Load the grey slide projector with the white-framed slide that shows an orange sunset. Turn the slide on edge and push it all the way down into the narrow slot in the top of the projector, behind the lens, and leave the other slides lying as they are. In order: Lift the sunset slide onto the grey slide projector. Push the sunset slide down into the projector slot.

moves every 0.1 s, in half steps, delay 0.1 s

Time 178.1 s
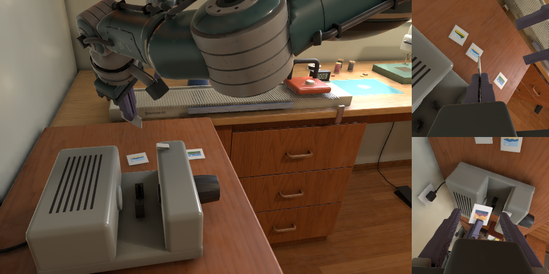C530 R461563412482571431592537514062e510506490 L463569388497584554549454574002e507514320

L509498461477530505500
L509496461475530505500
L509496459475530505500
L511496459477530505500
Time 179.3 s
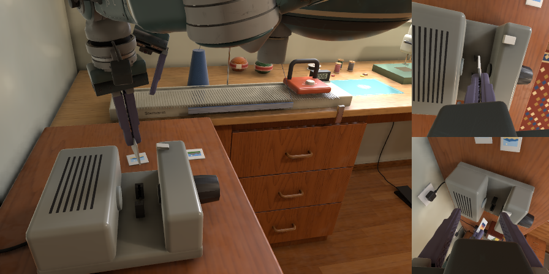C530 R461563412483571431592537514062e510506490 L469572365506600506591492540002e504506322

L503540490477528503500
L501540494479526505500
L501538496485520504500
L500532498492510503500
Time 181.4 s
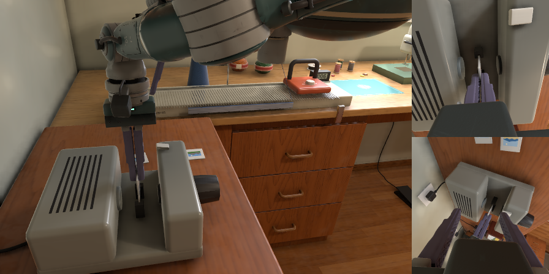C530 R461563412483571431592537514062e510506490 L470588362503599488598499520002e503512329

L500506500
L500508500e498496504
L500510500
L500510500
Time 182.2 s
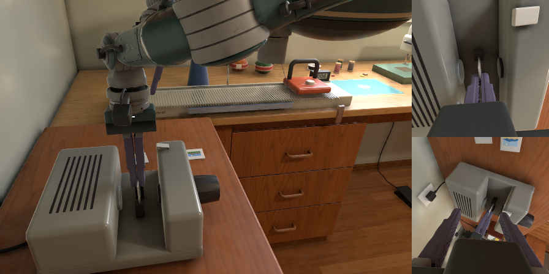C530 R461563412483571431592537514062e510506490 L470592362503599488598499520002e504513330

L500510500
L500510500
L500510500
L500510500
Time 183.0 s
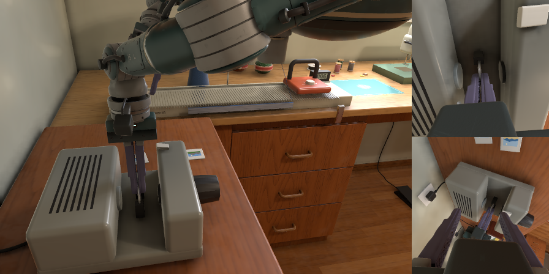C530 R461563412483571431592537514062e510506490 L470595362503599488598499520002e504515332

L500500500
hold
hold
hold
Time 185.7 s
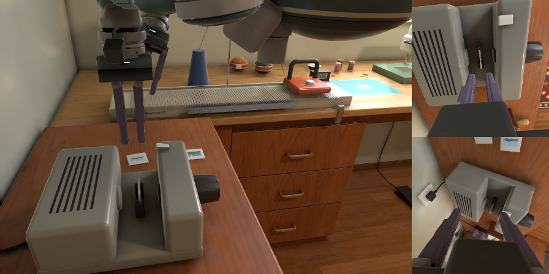C530 R461563412483571431592537514062e510506490 L469569364503599488598499520016e501503327

hold
hold
hold
hold
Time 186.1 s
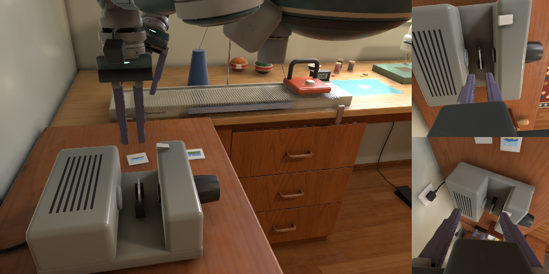C530 R461563412483571431592537514062e510506490 L469569364503599488598499520016e501503327

done
